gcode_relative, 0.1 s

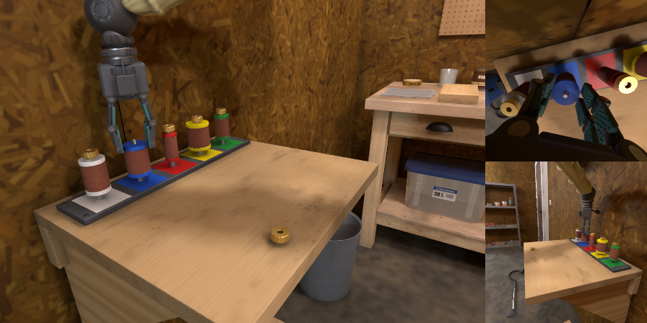R 965 -339 982, 1 0 -100, -82 -58 -1, 49. Base. Camera 631 208 1165, 19 -91 -37, -98 -19 -4

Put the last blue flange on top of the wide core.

G91 G1 X0.5 Y-0.8 Z-0.5 A0.0 B0.0 C0.0 S57.4
